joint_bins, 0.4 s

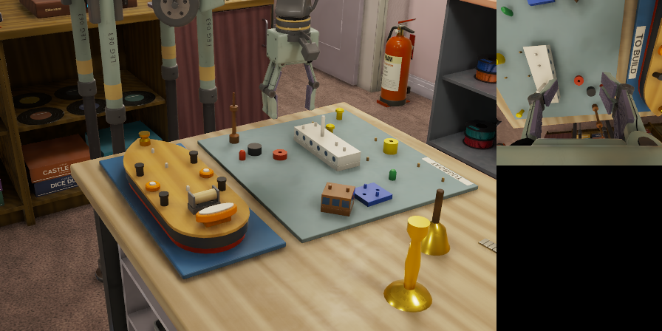R joints -59 110 85 109 70 88 -41, 685 10 142, 0 0 -100, -17 -99 0, 73. Torso joints 583. Base. Camera 1593 -656 587, -75 47 -46, 53 85 0

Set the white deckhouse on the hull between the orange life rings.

93 122 130 129 135 127 149 155 128 128 128 128
